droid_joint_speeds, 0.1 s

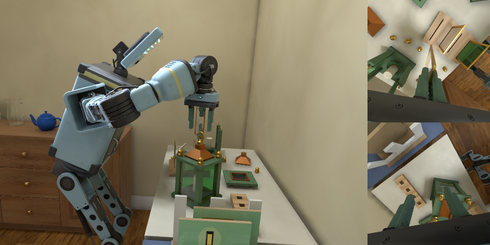R joints 128 61 -79 92 99 -115 145, 476 -398 389, 0 0 -100, -93 36 -1, 56. L joints 125 37 -89 95 -78 98 -4, 506 180 311, 0 -1 -100, -89 -45 0, 4. Torso joints 448. Base. Camera 439 -1313 622, -2 97 -24, 100 4 5

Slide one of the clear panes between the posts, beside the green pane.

[0.00, -0.01, 0.00, 0.00, 0.00, 0.00, 0.00, 0.49, 0.21, 0.45, 0.08, 0.02, 0.08, 0.24, 0.36, 1.00, 0.000, 0.000, 0.000, 0.00]
